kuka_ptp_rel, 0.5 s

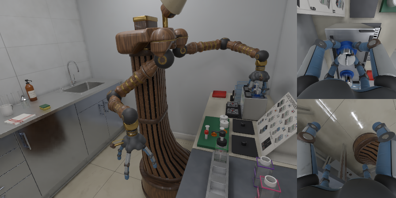R joints -6 -58 71 130 54 -97 -131, 3 -617 56, 0 0 -100, 0 100 0, 195, tips 0 -110 179, 109 0 179, 0 109 179, -109 0 179. L joints 41 93 -101 100 -90 79 -80, 694 177 210, 1 1 -100, -76 -65 -2, 55, tips 0 37 178, 39 0 179, 0 -38 178, -39 1 179. Torso joints 361. Base. Camera 383 -1243 695, -37 86 -36, 93 36 -9

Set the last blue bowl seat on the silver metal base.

R: PTP_REL {A1 0.03, A2 0.00, A3 0.00, A4 -0.03, A5 0.01, A6 0.03, A7 -0.05}
L: PTP_REL {A1 0.01, A2 0.11, A3 0.11, A4 0.11, A5 0.10, A6 0.08, A7 0.08}
L: GRIP(68.6)
L: SET_thumb({thumb_x 0.0, thumb_y 11.9, thumb_z 3.1})
L: SET_index({index_x 16.1, index_y 0.1, index_z 4.5})
L: SET_middle({middle_x 0.0, middle_y -16.6, middle_z 4.8})
L: SET_ring({ring_x -17.0, ring_y 0.0, ring_z 4.5})
